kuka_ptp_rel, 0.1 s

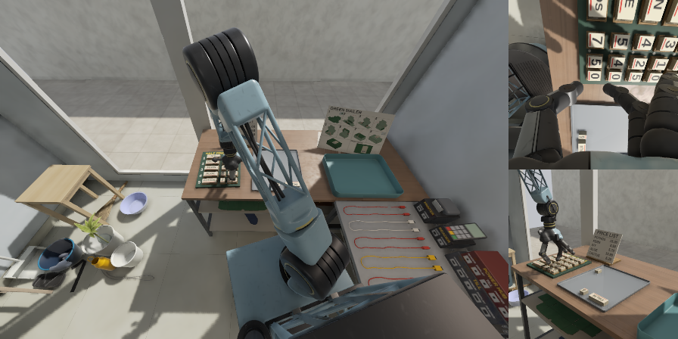R joints -26 39 -17 117 23 25 7, 636 122 101, 4 0 -100, 96 -26 4, 35, tips 0 -30 176, 30 117 164, 0 28 178, -30 121 161. Torso joints 563. Camera 13 182 908, 60 -18 -78, -29 -96 0

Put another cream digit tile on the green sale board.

PTP_REL {A1 -1.17, A2 -2.21, A3 -1.08, A4 0.73, A5 -1.01, A6 1.49, A7 1.02}
GRIP(50.6)
SET_thumb({thumb_x 0.0, thumb_y -2.6, thumb_z 0.0})
SET_index({index_x 0.0, index_y 1.6, index_z -1.6})
SET_middle({middle_x 0.0, middle_y 3.0, middle_z 0.0})
SET_ring({ring_x 0.0, ring_y 1.3, ring_z -0.6})
